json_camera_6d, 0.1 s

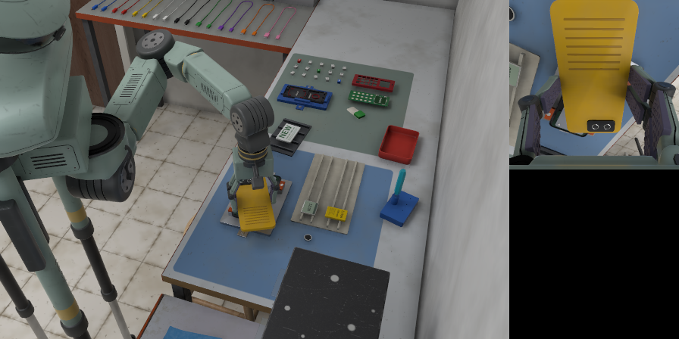R -2 70 1165, 1 72 69, -99 10 -9, 79. Base. Camera 926, -1 -73 -69
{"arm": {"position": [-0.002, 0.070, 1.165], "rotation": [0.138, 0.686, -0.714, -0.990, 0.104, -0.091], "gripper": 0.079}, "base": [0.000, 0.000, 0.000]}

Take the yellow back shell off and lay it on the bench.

{"arm": {"position": [-0.010, 0.107, 1.130], "rotation": [0.529, 0.581, -0.619, -0.849, 0.369, -0.378], "gripper": 0.068}, "base": [0.000, 0.000, 0.000]}
